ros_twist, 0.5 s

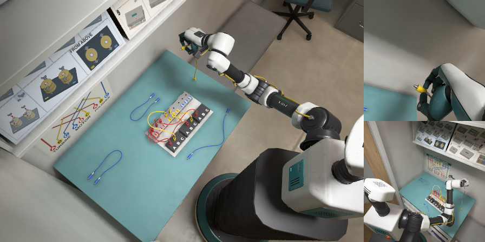R 539 -489 365, 34 -10 -94, 72 -62 33, 2, tips 18 34 106, 19 57 108, 6 44 65, -10 42 58, -21 41 53. Base. Camera 442 261 1272, 4 -41 -91, -98 -20 5

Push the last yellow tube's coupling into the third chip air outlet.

twist: {linear: {x: 0.113, y: 0.083, z: -0.009}, angular: {x: -0.06, y: -0.10, z: 1.16}}
gripper: {position: 0.000}
thumb: {thumb_x: 0.002, thumb_y: 0.004, thumb_z: -0.002}
index: {index_x: 0.000, index_y: -0.004, index_z: -0.002}
middle: {middle_x: 0.000, middle_y: 0.002, middle_z: -0.004}
ring: {ring_x: 0.000, ring_y: 0.000, ring_z: 0.000}
little: {little_x: 0.000, little_y: 0.000, little_z: -0.003}
cmd_vel: {linear: {x: 0.000, y: 0.000}, angular: {z: 0.000}}
